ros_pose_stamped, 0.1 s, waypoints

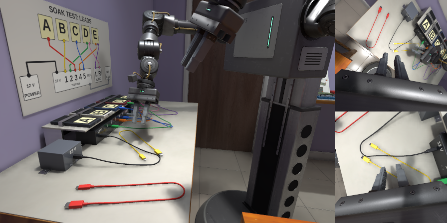R 572 -30 87, 28 41 -87, 83 -56 0, 25. L 503 234 304, 39 -29 -88, 0 -95 31, 17. Base. Camera 685 626 321, -31 -91 -29, -95 32 2
right_pose: {position: {x: 0.5718, y: -0.0302, z: 0.0875}, orientation: {x: -0.852, y: -0.456, z: -0.229, w: 0.121}}
right_gripper: {position: 0.0246}
left_pose: {position: {x: 0.5031, y: 0.2340, z: 0.3037}, orientation: {x: 0.968, y: 0.030, z: 0.196, w: 0.154}}
left_gripper: {position: 0.0173}
base: {forward: 0.0000, left: 0.0000, turn_left: 0.000}

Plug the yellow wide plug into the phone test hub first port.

right_pose: {position: {x: 0.5551, y: -0.0026, z: 0.0871}, orientation: {x: -0.751, y: -0.608, z: -0.202, w: 0.161}}
right_gripper: {position: 0.0255}
left_pose: {position: {x: 0.5029, y: 0.2345, z: 0.3037}, orientation: {x: 0.968, y: 0.027, z: 0.200, w: 0.149}}
